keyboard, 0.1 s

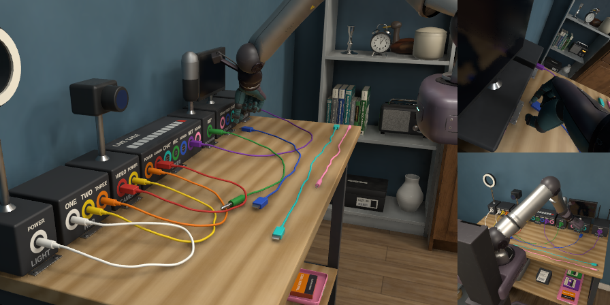R 30 350 1361, -27 96 11, 37 -1 93, 15, tips 14 26 124, 15 69 125, 6 43 71, -10 40 63, -22 40 56. Base. Camera 1196, 0 32 95, 100 0 0

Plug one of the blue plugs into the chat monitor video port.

> d1 s1 x1 little 0 0 1
